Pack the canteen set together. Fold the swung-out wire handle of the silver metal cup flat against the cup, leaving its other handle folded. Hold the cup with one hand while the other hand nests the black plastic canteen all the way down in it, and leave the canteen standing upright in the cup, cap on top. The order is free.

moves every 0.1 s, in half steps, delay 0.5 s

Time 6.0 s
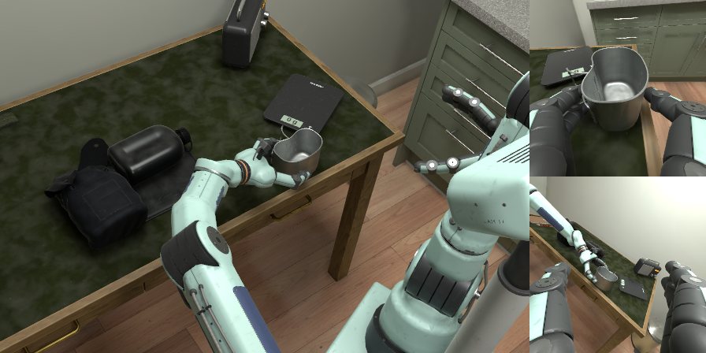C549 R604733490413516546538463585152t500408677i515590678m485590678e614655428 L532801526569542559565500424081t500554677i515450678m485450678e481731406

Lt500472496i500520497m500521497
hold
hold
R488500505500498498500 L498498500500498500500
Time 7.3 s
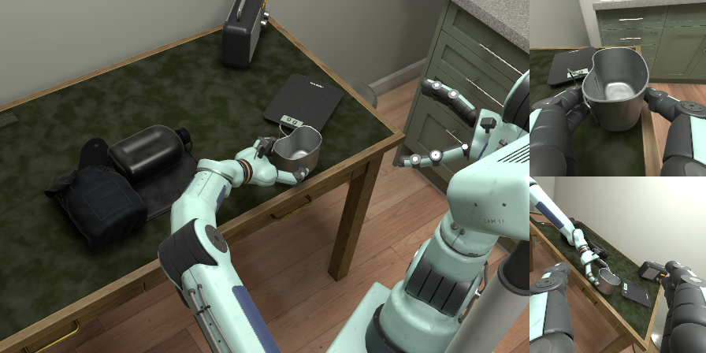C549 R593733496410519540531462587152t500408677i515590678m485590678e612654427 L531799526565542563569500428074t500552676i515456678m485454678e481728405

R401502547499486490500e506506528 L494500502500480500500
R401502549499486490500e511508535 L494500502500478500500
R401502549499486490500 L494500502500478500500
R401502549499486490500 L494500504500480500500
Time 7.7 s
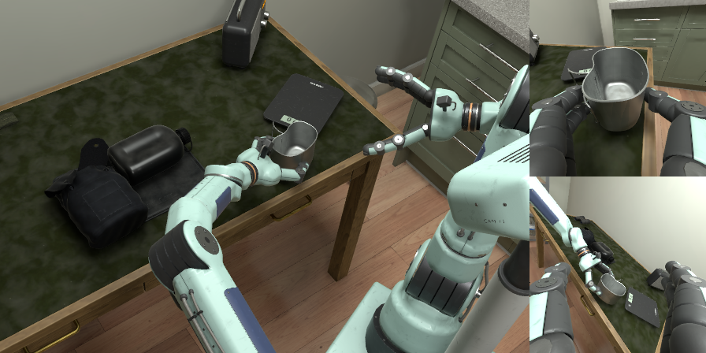C549 R572734506408526529517461591152t500408677i515590678m485590678e609654427 L530797527556542572579500439074t500552676i515456678m485454678e477725401

R401504547499486492500 L494500504502480500500
R401506547499486492500 L494502504502480500500
R401512543499486490500 L492506505502480500500
R402520535501486490500 L494508504502482500500
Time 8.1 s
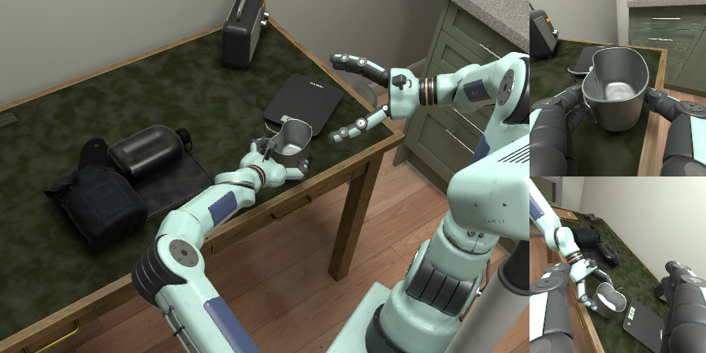C549 R550735516407533517503461592152t500408677i515590678m485590678e611655434 L528798528543543579588500452074t500551676i515456678m485454678e470730398

R404534527501486490500 L496512504500486500500
R403542521499484490500 L498512502500488500500
R403548515499484490500 L500510502
R403552513499486490500 L500508500
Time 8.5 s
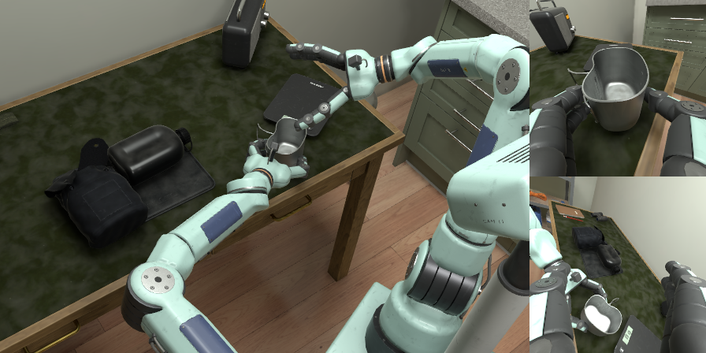C549 R529736525408539506490463592152t500408677i515590678m485590678e615660448 L527798529531543585594500466074t500551676i515456678m485454678e463747395

R403554511499486490500 Le498514496
R405554511499486490500
R405554511499486490500
R403554511499484492500
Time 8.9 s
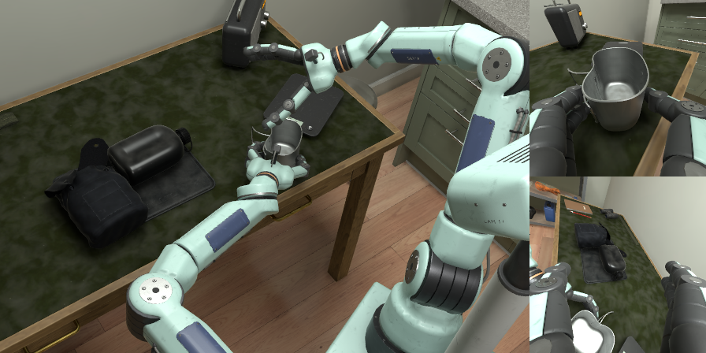C549 R509744530411545494476465590152t500408677i515590678m485590678e616670467 L526801530522543588597500475074t500551676i515456678m485454678e463757395

R403554511499484492500
R407558513501486490500
R417562512501486490500
R427568511499484490500
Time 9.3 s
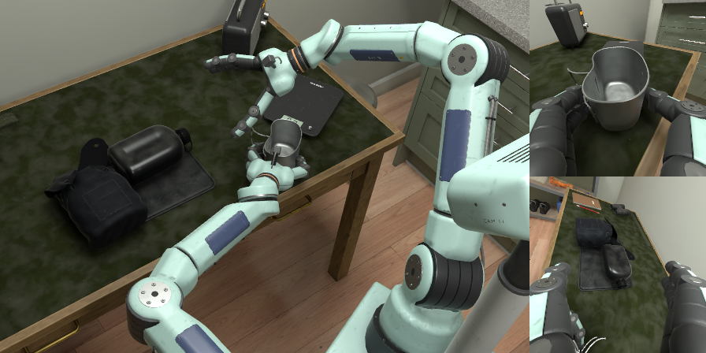C549 R488755532416551484463468587152t500408677i515590678m485590678e607682484 L526801530522542588597500476074t500551676i515456678m485454678e463760395

R445572512499486490500
R461566509499488492500
R478550508502490496500
R488534505502494496500
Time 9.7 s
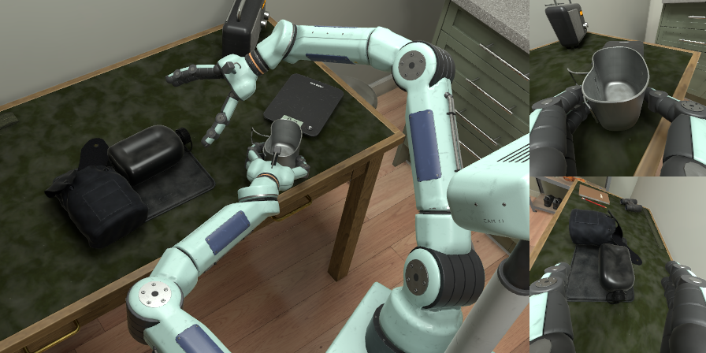C549 R468767534422557473451471582152t500408677i515590678m485590678e588697496 L526801530522542588597501476074t500551676i515456678m485454678e463760395

R496516502
R498504500500500500500
hold
hold
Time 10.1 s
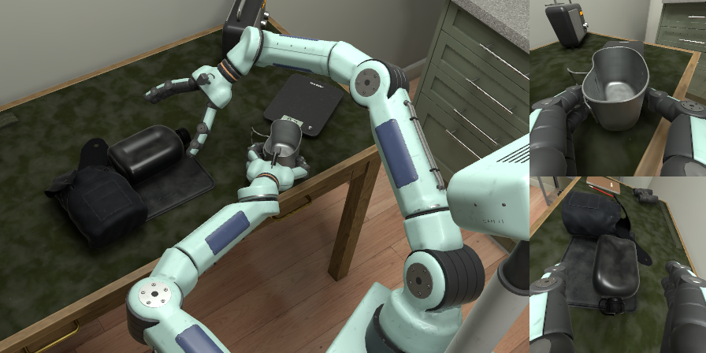C549 R457781536430561464440475576152t500408677i515590678m485590678e570713502 L526801530522542588597501475074t500551676i515456678m485454678e463760395

R496508498t500502500i500499500m500499500
R492518499t500505500i500495500m500495500
R484536497
R476548498t500504500i500496500m500496500
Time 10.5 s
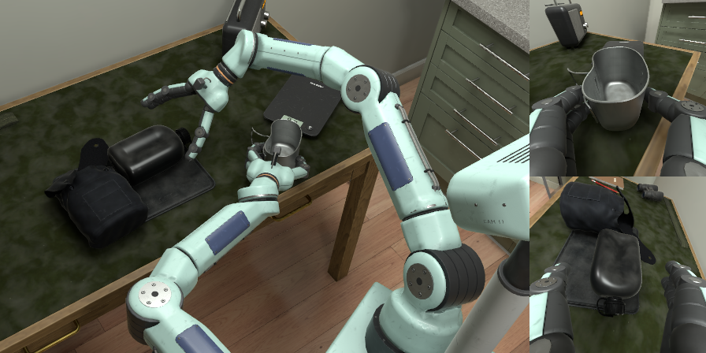C549 R457785536431562463438476575152t500408677i515590678m485590678e566718502 L526801530522542588597501475074t500551676i515456678m485454678e463760395

R474556496t500504500i500496500m500496500
R476554496t500501500i500501500m500501500
R480542497t500507502i500495501m500495501
R486526499t500499500i500500499m500500499
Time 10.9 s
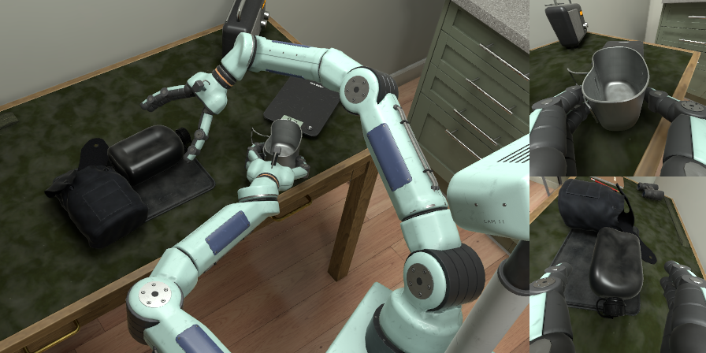C549 R456787536431562463438476575152t500411677i515588678m485588678e566719503 L526801530522542588597501475074t500551676i515456678m485454678e463760395

R494512500t500501500i500499500m500499500
Rt500509502i500493502m500493502
Rt500499499i500499500m500499500
Rt500502500i500497500m500497500
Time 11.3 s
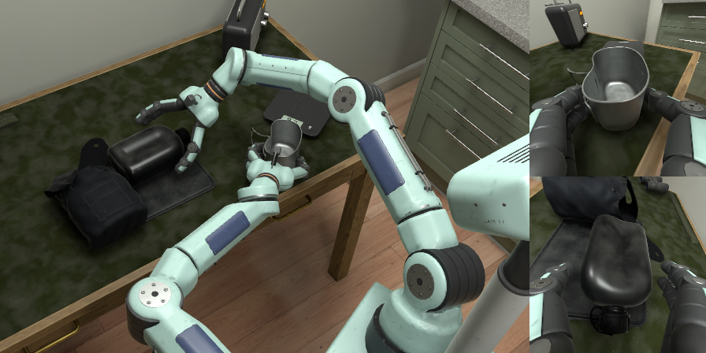C549 R450799535431562463438476575146t500415677i515584679m485584679e561728503 L526801530522542588597501475074t500551676i515456678m485454678e463760395

Rt500496498i500503498m500503498
Rt500502499i500499499m500499499
Rt500505499i500496499m500496499
Rt500509500i500492500m500492500
